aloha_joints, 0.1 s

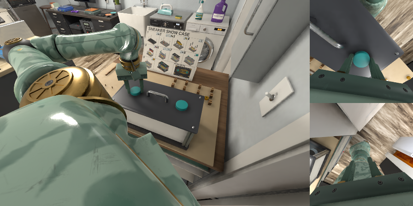R joints 120 37 -82 136 157 -111 146, 262 -122 1187, 0 0 -100, -17 -99 0, 38. L joints 105 113 -97 140 128 -116 -51, 230 435 1054, 0 -1 -100, -89 45 0, 46. Torso joints 379. Base. Head 57 49. Camera 94 65 1412, 35 55 -76, 84 -54 0
[1.839, 1.969, -1.691, 2.436, 2.240, -2.022, -0.889, 0.42, 2.095, 0.653, -1.433, 2.380, 2.736, -1.941, 2.555, 0.34, 0.379, 0.000, 0.000, 0.000, 0.999, 0.861]

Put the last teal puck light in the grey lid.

[1.839, 1.974, -1.702, 2.438, 2.225, -2.012, -0.897, 0.33, 2.096, 0.653, -1.433, 2.380, 2.736, -1.941, 2.555, 0.34, 0.379, 0.000, 0.000, 0.000, 0.997, 0.861]
